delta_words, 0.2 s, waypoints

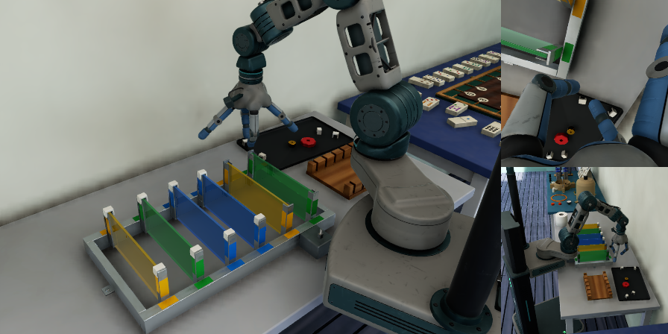R 10 585 1069, -1 100 -1, -22 1 98, 27, tips 0 -23 157, 124 0 138, 0 23 157, -124 0 138. Base. Camera 692, 1 54 84, 100 -2 0

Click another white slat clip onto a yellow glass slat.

R right 20 down 20 away 30 ccw 9 open 1t500500500i500500500m500500501r500500500 B500500500
